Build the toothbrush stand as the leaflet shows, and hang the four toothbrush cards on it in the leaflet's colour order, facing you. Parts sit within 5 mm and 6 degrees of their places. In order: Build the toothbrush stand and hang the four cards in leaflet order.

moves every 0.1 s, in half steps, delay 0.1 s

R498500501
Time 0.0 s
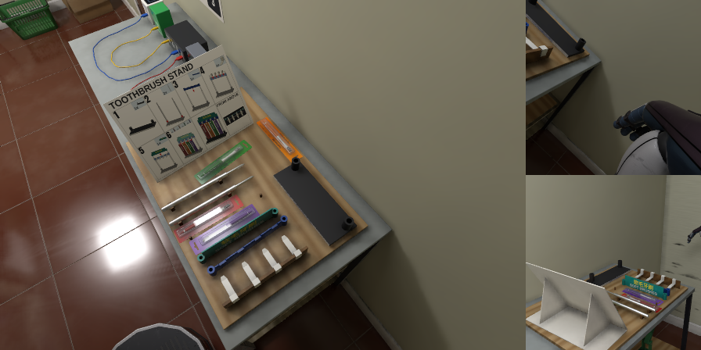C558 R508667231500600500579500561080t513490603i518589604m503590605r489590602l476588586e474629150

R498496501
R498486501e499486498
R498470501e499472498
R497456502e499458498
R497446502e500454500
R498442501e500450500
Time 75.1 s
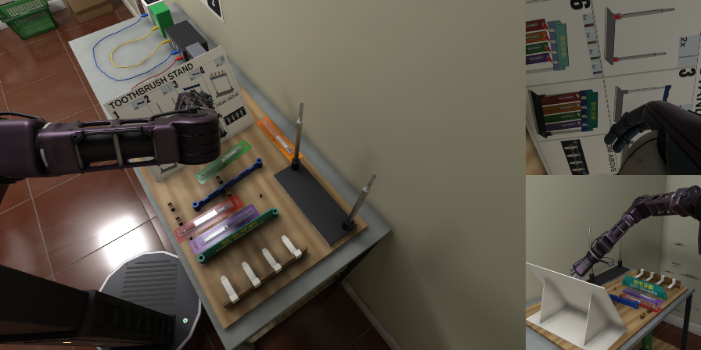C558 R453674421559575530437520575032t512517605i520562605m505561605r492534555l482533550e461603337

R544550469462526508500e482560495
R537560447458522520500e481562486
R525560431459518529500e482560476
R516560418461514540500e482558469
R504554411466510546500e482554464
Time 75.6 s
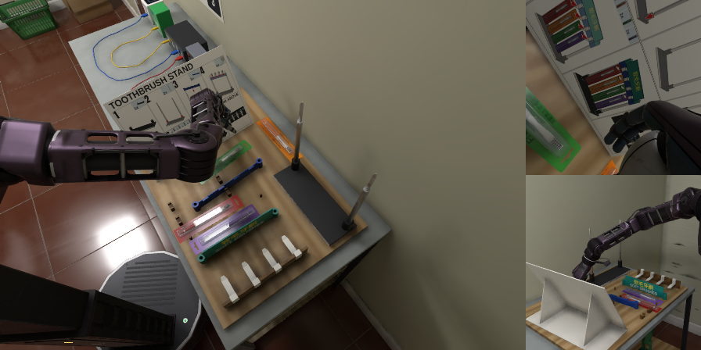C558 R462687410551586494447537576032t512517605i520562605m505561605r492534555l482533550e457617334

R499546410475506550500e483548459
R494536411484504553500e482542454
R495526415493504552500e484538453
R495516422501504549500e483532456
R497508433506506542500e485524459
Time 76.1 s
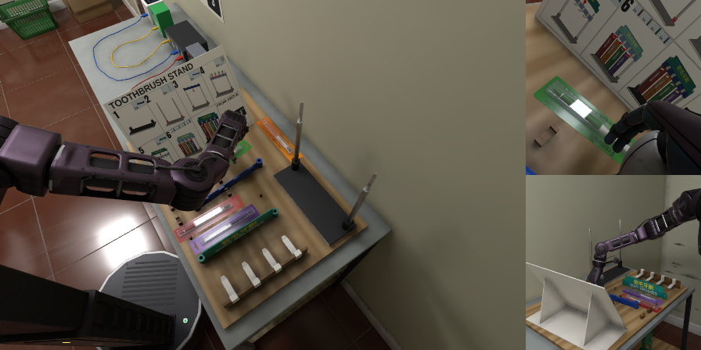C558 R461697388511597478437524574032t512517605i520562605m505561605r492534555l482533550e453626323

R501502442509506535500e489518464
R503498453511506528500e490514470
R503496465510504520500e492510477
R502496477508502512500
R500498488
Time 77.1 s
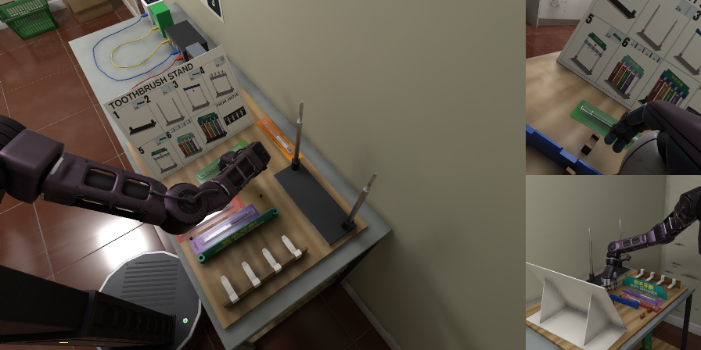C558 R461698375484598486436500577032t512517605i520562605m505561605r492534555l482533550e451630315

hold
R497498502
hold
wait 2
R499532498t500506500i500495500m500495500e496508517
R501564497e485518536
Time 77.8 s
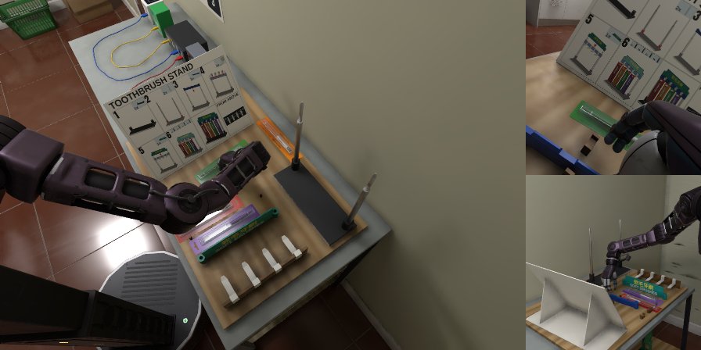C558 R461698376484598486436500577032t512517605i520562605m505561605r492534555l482533550e451630316

R499566498t500506500i500495500m500495500
R497540499502500499500t500505500i500495500m500495500
R496518501t500504500i500495500m500495500
Rt500505500i500495500m500495500
R497500499t500505500i500495500m500494500
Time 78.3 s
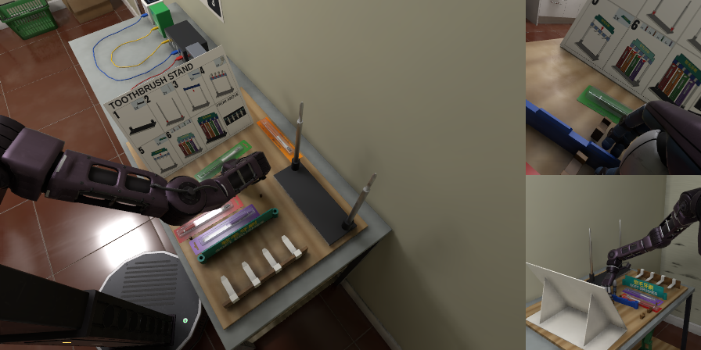C558 R461709376484598487436500577014t512526605i520553605m505553605r492534555l482533550e448634322

Rt500505500i500495500m500494500
Rt500505500i500495500m500494500
Ri500495500m500499500
Rt500503499i500498500m500498499
Rt501510496i499496498m500494497l500500499
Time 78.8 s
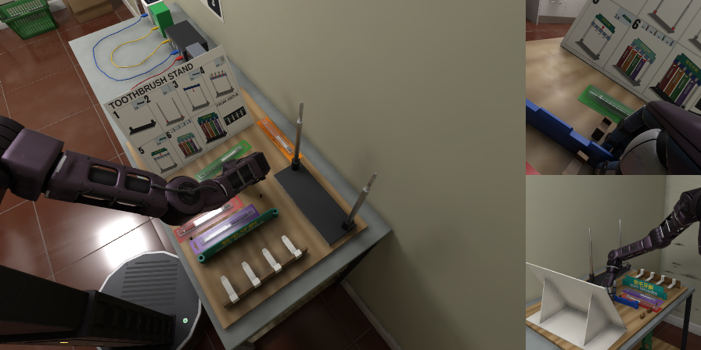C558 R461709376484598487436500577005t513530605i520547606m505548606r492534555l482533550e448633321

Rt502518493i498492496m499490495r500500497l500500498
Rt503522490i498490495m499489494
Rl501500498
Rt502521491r500500498l501500498
R497494499r500500498
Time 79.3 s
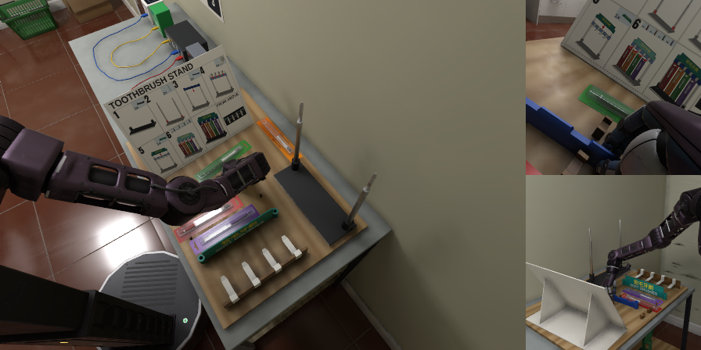C558 R461709375484598487436500577002t513531604i520547605m506547605r492534552l483533548e448634321

R497488499r500500498l500500498
R500480500
R500476500r500500498l500500498
R498480501
hold
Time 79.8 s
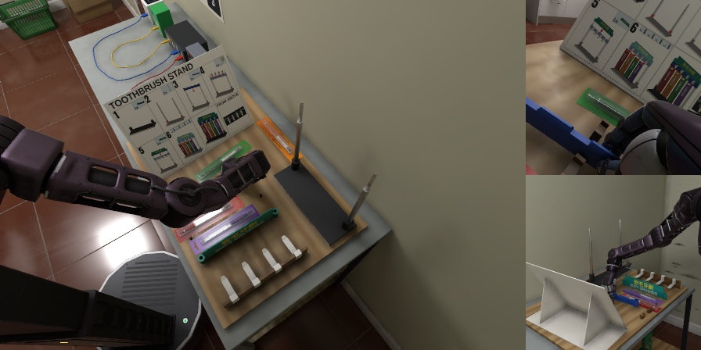C558 R461705375484598487436500577002t513531604i520547605m506547605r492534550l483533545e449632319

Rm498489494r499501498l500501499
hold
hold
R499474498500502500500
R503448498503506498500
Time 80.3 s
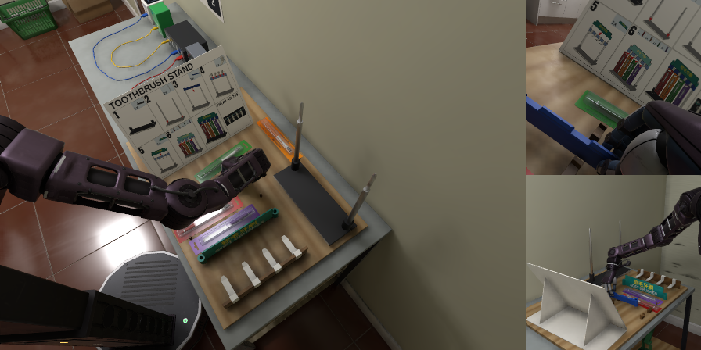C558 R461705375484598487437500577002t513531604i520547605m505546605r491535548l482534544e450631318

R517426494506514491500
R530418488512524485500
R540416484516530480500
R540418484517532479500
R541420485517534479500
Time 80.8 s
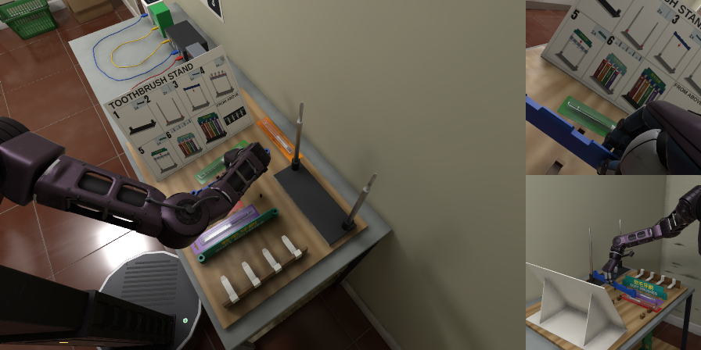C558 R468687373493600497450499586002t513531604i520547605m505546605r491535548l482534544e454621300

R542422487517534479500
R542422487517534479500e482488440
R542420487517534479500e471508448
R543422486517534479500e464528459
R545422488517536482500e463538472
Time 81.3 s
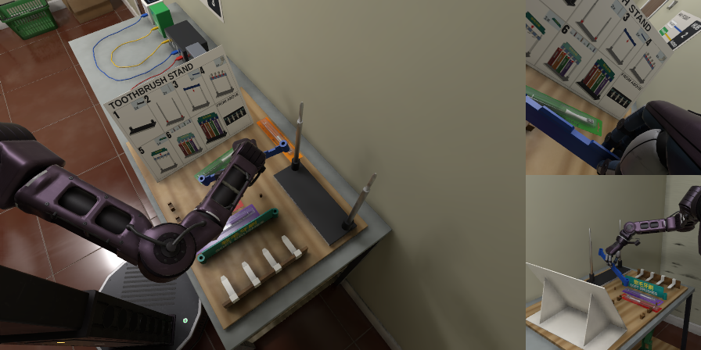C558 R479668371511599511475492596002t513531604i520547605m505546605r491535548l482534544e449620286

R549424487516538485500e474526481
R552424488514538488500
R556424487513540491500
R556426487511540495500
R560426490510542501500
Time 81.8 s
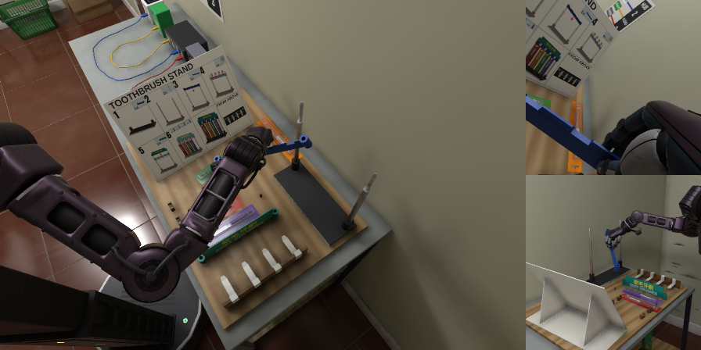C558 R492650367526595517504481598002t513531604i520547605m505546605r491535548l482534544e445622283

R560430490509542506500
R561436491508540509500
R561444491507540514500
R559450492506538520500
R559454492505536523500
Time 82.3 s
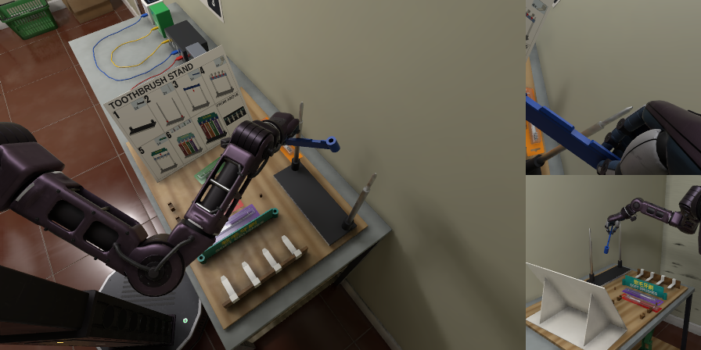C558 R507635364523596515538477589002t513531604i520547605m505546605r491535548l482534544e451617288

R558458493505534523500
R556460494504534524500
R555462493505534526500
R555462493505534526500
R555464493505532526500
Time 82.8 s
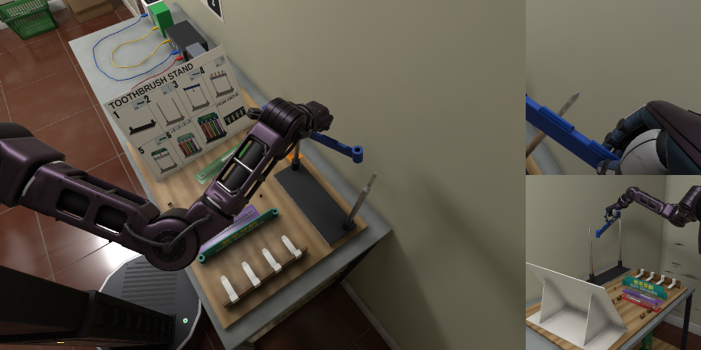C558 R521626362507599515566484574002t513531604i520547605m505546605r491535548l482534544e458609297

R553466494504530524500
R548476497503526519500
R540490500503522515500
R532510505501514509500
R523522509501508504500
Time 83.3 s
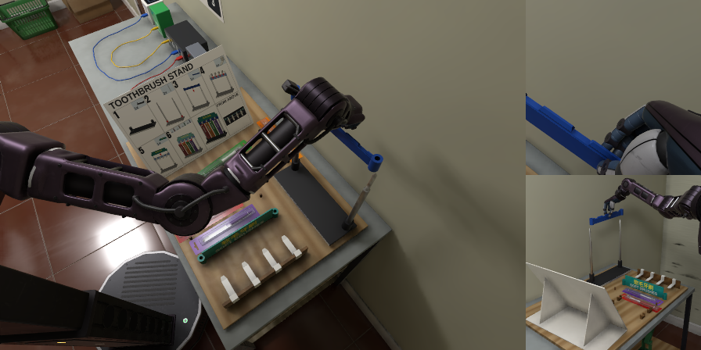C558 R533621361492598518582496557002t513531604i520547605m505546605r491535548l482534544e463600308

R512518507
hold
hold
R496498501
hold
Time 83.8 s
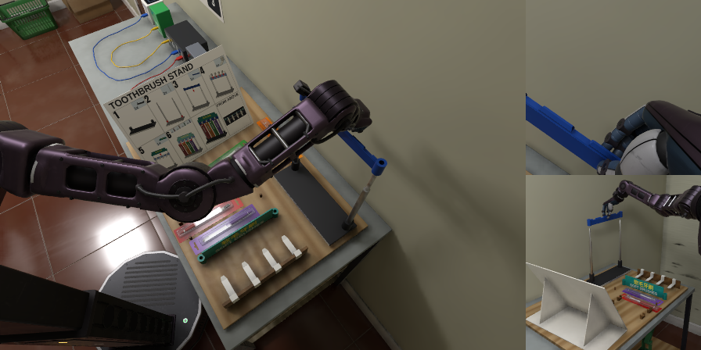C558 R536624362492598519583496556002t513531604i520547605m505546605r491535548l482534544e463599310

R497502502500498500500
R495506503500496500500
R495512503501494502500
R495518503
R497522502t501520492i498489496m500490495r500501499l500501499
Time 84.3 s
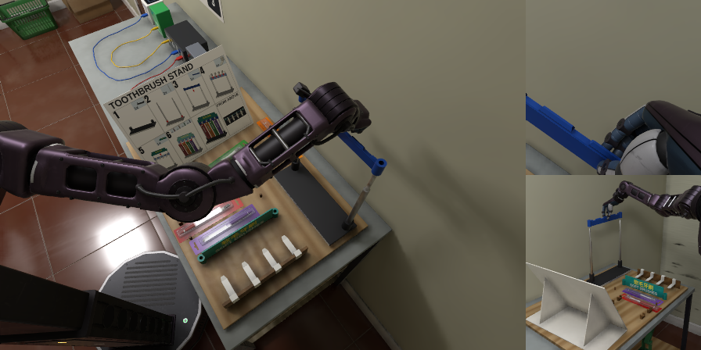C558 R535626362491598519581497558002t513531604i520547605m505546605r491535548l482534544e463600310

R497524502
R496518501
R496510501
hold
hold
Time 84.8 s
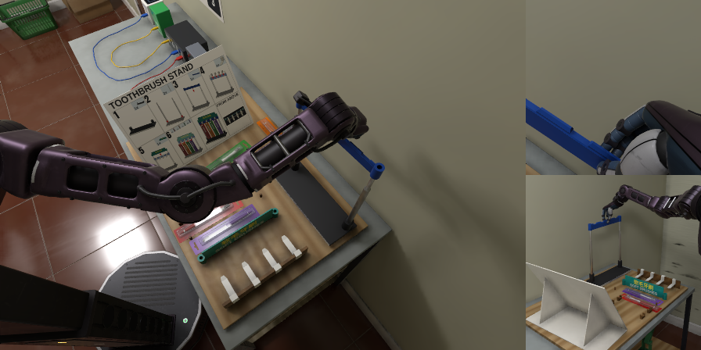C558 R535630363490598519581497558002t512531604i520546605m505546605r491536547l482535543e463601310

hold
R496518501
R496538501
R497554499t502521491r500501500
R498556501e494514502
R496552501e497514502
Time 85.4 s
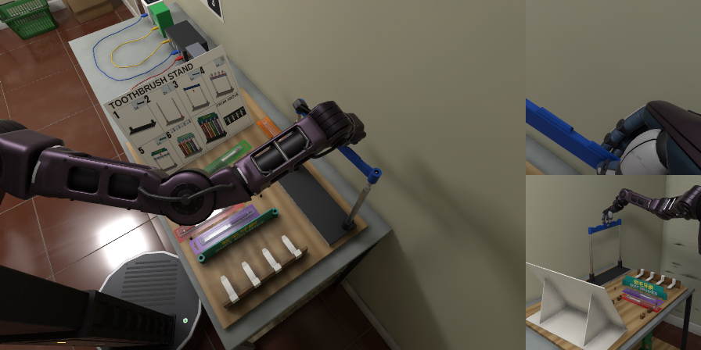C558 R536638363490598519581497558002t512531604i520546605m505546605r491536547l482535543e462604310

R496544501e496512505
R496526501e496508505
hold
R496500501
hold
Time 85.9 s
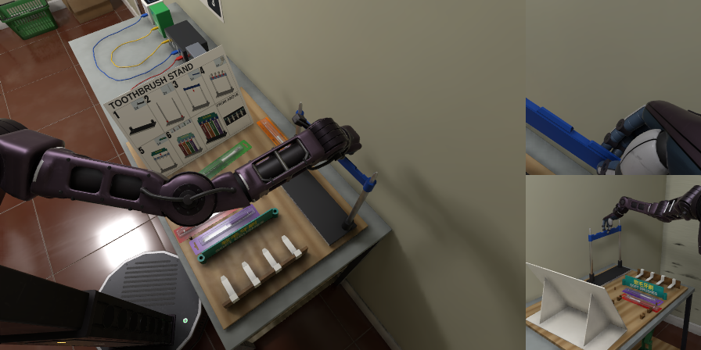C558 R535645363491598519581497558002t512531604i520546605m505546605r491536547l482535543e462606310

hold
R497498502t501511497i498494498m500495498
R497496502t499500500i500499500m500499500
Rt500498500i500502500m500502500
R496494501t500496500i500504500m500504500
R496482501t500491499i500511499m500511499r500500501l500500501
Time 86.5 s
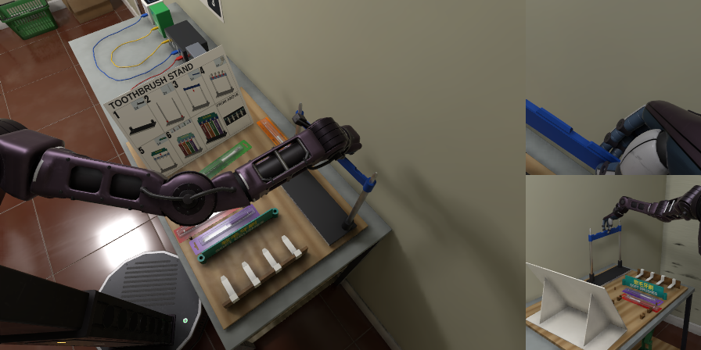C558 R536645363490598519581497558008t512528605i520549605m506549606r491536547l482535543e462606310

R492468498501500497500t500483499i500518499m500518499r500500503l500499504
R477456491506500491500t500487500i500514500r500499503
R461456477511500483500m499508500r500498505l500499502
R444466462515500479500r500499503l501499503
R433480455517500475500r500500503
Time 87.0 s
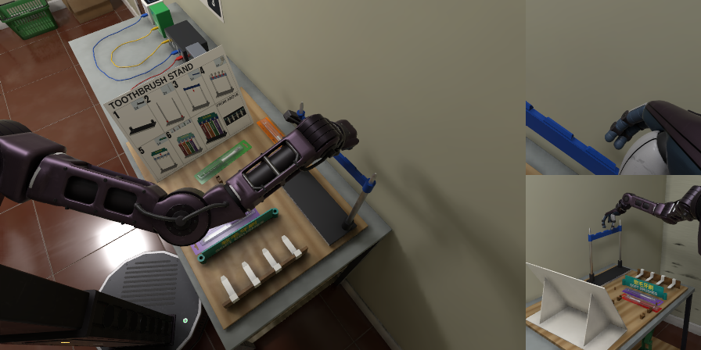C558 R530637359499597524581486558040t512513605i520565605m505566605r492535552l482533547e458611298

R432496458517500475500r500500502l501499502
R439504466515500479500l500500502
R454506473512500485500r500500501
R466504481510498489500r500499501
R480502491
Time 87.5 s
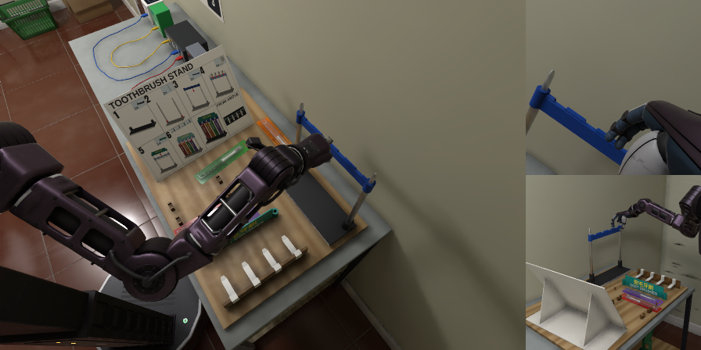C558 R519636351515593535577467555040t512513605i520565605m505566605r492535555l482533550e444624283

hold
R497500502500500500500r500500501
hold
hold
R496496501e502490496
R497484502e502478496
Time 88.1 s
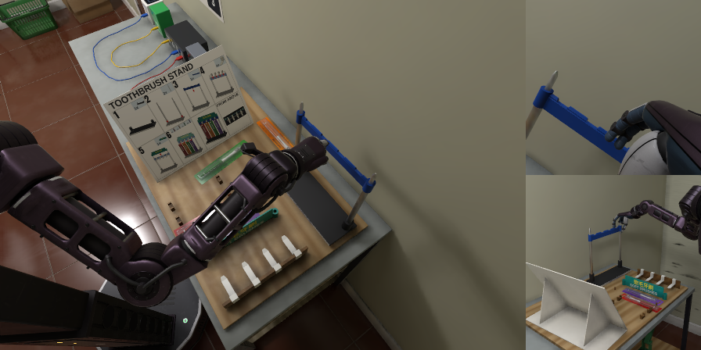C558 R518636350516592536576466555040t512513605i520565605m505566605r492534556l482533550e443624282

R497466502e502464499
R497448502e504452502
R497440502e504446502
R497442502e504446502
R497448502e503450501
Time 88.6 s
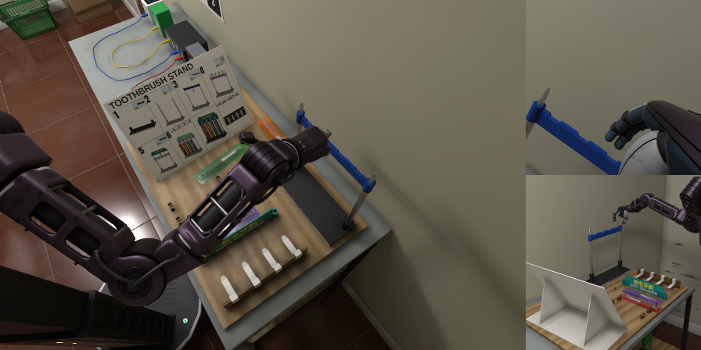C558 R518625350516592536576466555040t512513605i520565605m505566605r492534556l482533550e444614282

R497454502e501454502
R497458502e499456503
R498470504e498462504
hold
hold
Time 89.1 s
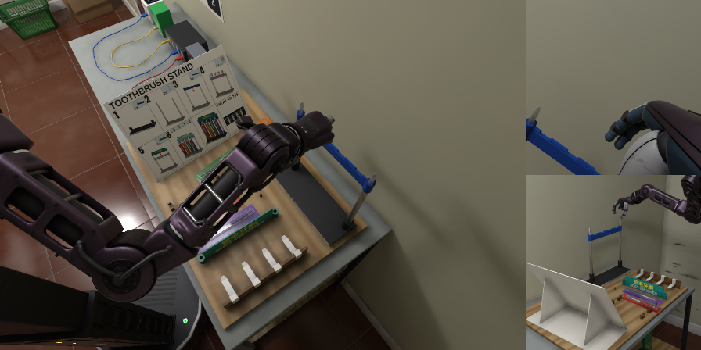C558 R518617351516592536576466555040t512513605i520565605m505566605r492534556l482533550e443605282

R498498501
hold
hold
hold
R497500499500502500500
R505502490499508498500
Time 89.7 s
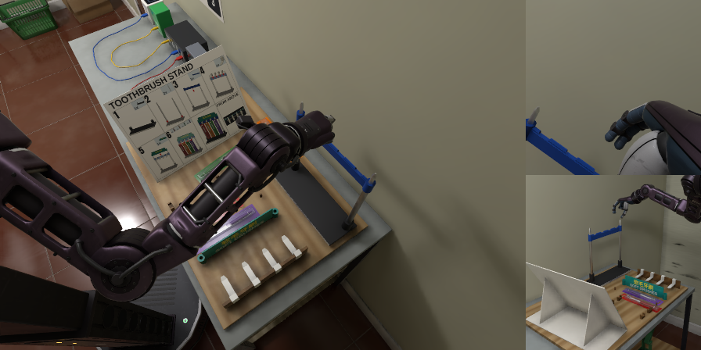C558 R518617350516592536577466554040t512513605i520565605m505566605r492534556l482533550e443605282

R516508470501518497500e490520507
R528516448501528497500e482534512
R533528426502540499500e472546516
R533540404500552500500e465554520
R528558386499564503500e458562527
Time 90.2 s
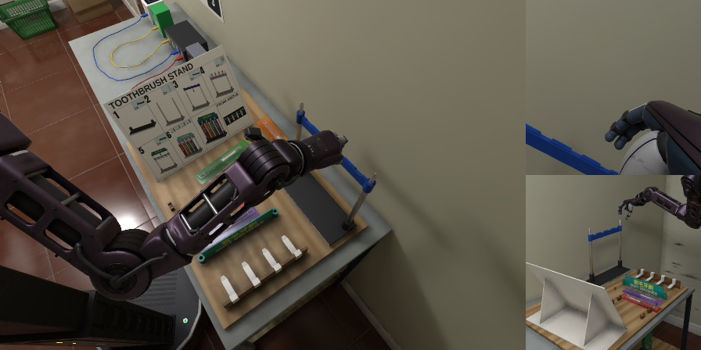C558 R525622336525592531587465533040t512513605i520565605m505566605r492534556l482533550e438613284

R517578369498572508500e451568539
R496602359497578514500e445572550
R470622359493582519500e438572559
R441638366492584524500e435570569
R414650379490582528500e433564577
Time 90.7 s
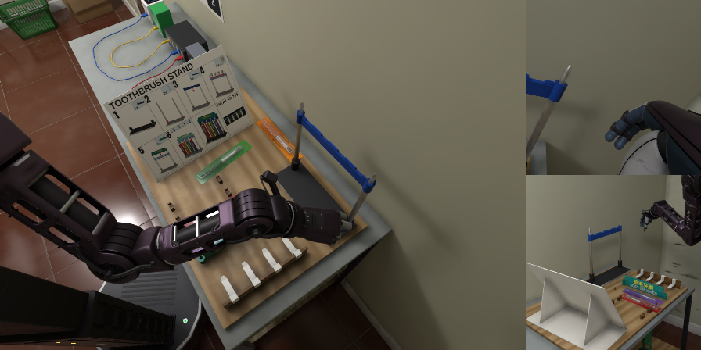C558 R523647303527596511594476476040t512513605i520565605m505566605r492534556l482533550e424629295

R388652401487578532500e432556583
R369646423482572535500e433546584
R358634447481564536500e436536585
R355616468481556536500e443526580
R364596486481546534500e448518574
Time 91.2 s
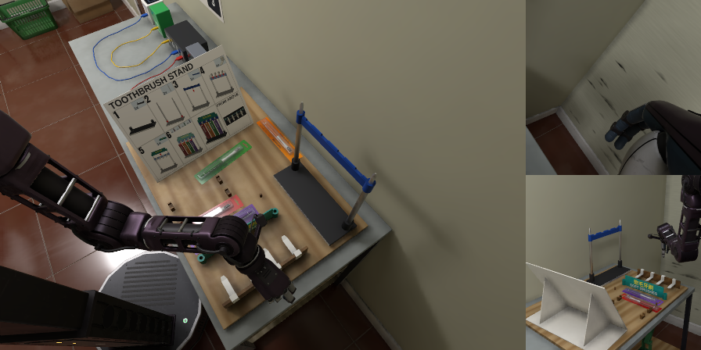C558 R493680285501600491571493430040t512513605i520565605m505566605r492534556l482533550e408640314

R382572498483536528500e458510563
R404552503486526523500e468506550
R431534504489518517500e477502534
R459518503492510510500e489502519
R482506502
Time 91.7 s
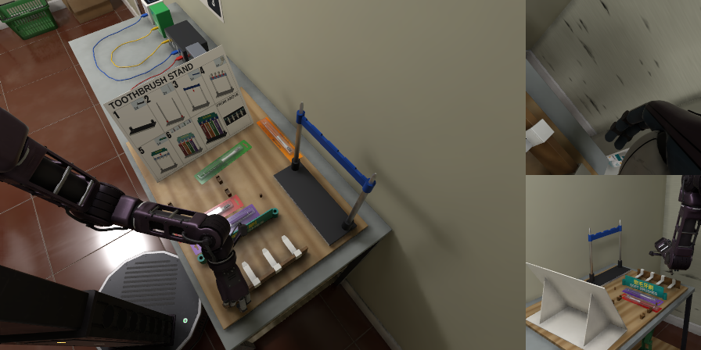C558 R472692285481597483556496417040t512513605i520565605m505566605r492534556l482533550e400641324

hold
hold
R498534501t500503500i500498500m500498500e513496513
R498564501501500502500t500506500i500495500m500495500e522494512
R498566504
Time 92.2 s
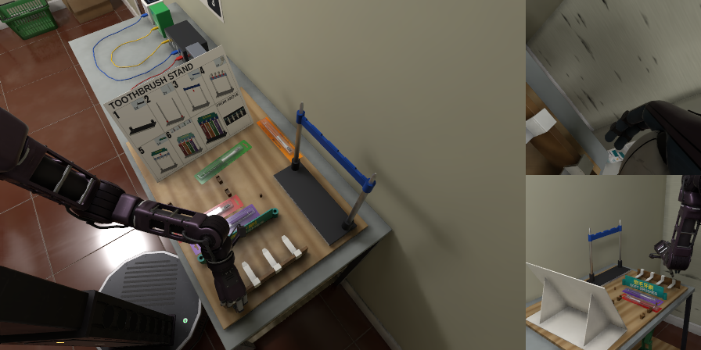C558 R471698284480596482556496417036t512515605i520563605m505564605r492534556l482533550e401641326

R498542504t500505500i500495500m500495500
Rt500505500i500495500m500495500
R498504501t500505500i500495500m500496500
Rt500505500i500495500m500495500
Rt500505500i500495500m500495500
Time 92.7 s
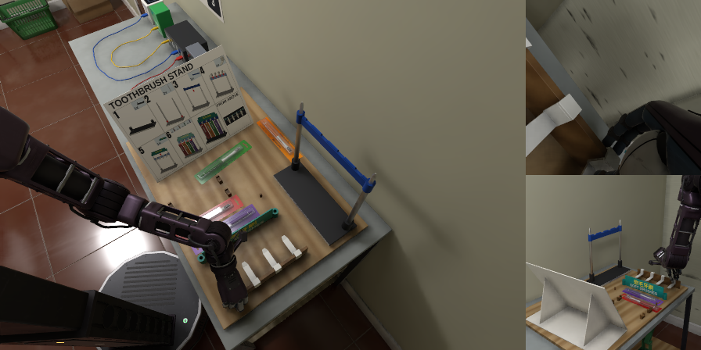C558 R471703285480596483556497417020t512523605i520555605m505556605r492534556l482533550e403641326

Rt500505500i500495500m500495500
Rt500505500i500495500m500495500
Rt500505500m500495500
Rt500504498i499498499m500499499
Rt501510497i499495498m500497498r500500498l500500499
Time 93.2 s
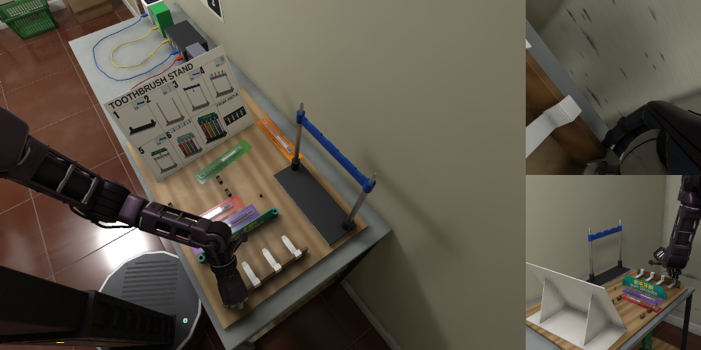C558 R471703285480596483556497417012t512527605i520551606m505552605r492534556l482533550e403641326

Rt501515495i498493498m500495497l501500498
Rt502516494i499492497m500493497r500500497
Rt502515495i499491497l501500498
R498490501r500500498l500500498
R498482501r500500498l500500498
R497466502r500500498l500500498
